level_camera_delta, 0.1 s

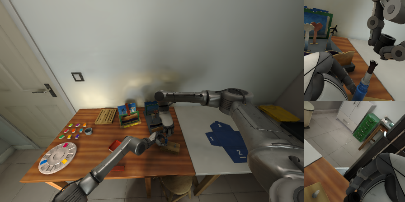R 102 543 409, 0 100 0, 22 0 -97, 14, tips 16 35 133, 26 65 135, 7 65 135, -11 46 60. L 96 654 407, 78 62 -5, -6 0 -100, 9, tips 16 -33 134, 17 -69 135, 7 -48 67, -11 -47 61. Base. Camera 726, 0 59 81, 100 0 0

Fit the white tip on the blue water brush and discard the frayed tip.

R517489515500518500486t500517494i498489496m500492497r500500500 L500500500500500500511t499507500i499493500m500500507r500501506 B500500500
